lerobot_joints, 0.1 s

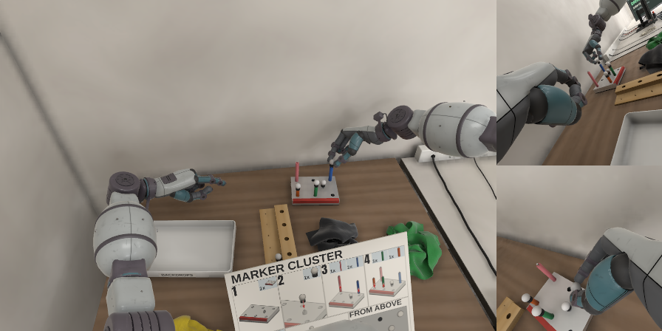R joints 84 40 -93 56 136 -37 -1, 865 -218 117, -20 71 -68, 98 9 -20, 4, tips 20 39 153, 24 74 155, 9 54 85. L joints 55 26 -16 54 96 -77 -83, 824 250 120, 16 -47 -87, -27 83 -49, 0, tips 44 -96 117, 40 -136 150, 8 -50 80. Torso joints 531. Base. Camera 28 240 931, 73 -14 -66, -24 -97 -6
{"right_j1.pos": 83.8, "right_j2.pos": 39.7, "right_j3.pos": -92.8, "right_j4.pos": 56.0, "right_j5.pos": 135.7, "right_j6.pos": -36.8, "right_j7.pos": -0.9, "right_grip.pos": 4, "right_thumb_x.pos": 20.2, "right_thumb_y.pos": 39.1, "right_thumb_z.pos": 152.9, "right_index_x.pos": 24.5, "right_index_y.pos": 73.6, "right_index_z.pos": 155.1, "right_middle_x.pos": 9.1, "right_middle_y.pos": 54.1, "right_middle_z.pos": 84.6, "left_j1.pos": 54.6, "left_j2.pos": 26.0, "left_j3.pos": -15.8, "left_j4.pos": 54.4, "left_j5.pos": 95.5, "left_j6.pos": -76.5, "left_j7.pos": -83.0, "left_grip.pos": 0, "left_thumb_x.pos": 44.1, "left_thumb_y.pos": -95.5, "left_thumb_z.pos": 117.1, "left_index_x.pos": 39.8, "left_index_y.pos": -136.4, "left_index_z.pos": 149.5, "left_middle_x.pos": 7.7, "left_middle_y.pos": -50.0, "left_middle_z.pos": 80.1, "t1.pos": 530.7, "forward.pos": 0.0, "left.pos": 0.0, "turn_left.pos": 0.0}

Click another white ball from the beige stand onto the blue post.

{"right_j1.pos": 83.7, "right_j2.pos": 39.5, "right_j3.pos": -92.9, "right_j4.pos": 55.7, "right_j5.pos": 136.0, "right_j6.pos": -36.7, "right_j7.pos": -1.4, "right_grip.pos": 0, "right_thumb_x.pos": 20.5, "right_thumb_y.pos": 43.5, "right_thumb_z.pos": 152.0, "right_index_x.pos": 24.2, "right_index_y.pos": 69.2, "right_index_z.pos": 153.9, "right_middle_x.pos": 9.1, "right_middle_y.pos": 54.3, "right_middle_z.pos": 84.0, "left_j1.pos": 54.6, "left_j2.pos": 26.0, "left_j3.pos": -15.8, "left_j4.pos": 54.3, "left_j5.pos": 95.5, "left_j6.pos": -76.5, "left_j7.pos": -83.0, "left_grip.pos": 0, "left_thumb_x.pos": 44.0, "left_thumb_y.pos": -95.4, "left_thumb_z.pos": 117.1, "left_index_x.pos": 39.7, "left_index_y.pos": -136.2, "left_index_z.pos": 149.6, "left_middle_x.pos": 7.7, "left_middle_y.pos": -50.0, "left_middle_z.pos": 80.0, "t1.pos": 530.7, "forward.pos": 0.0, "left.pos": 0.0, "turn_left.pos": 0.0}
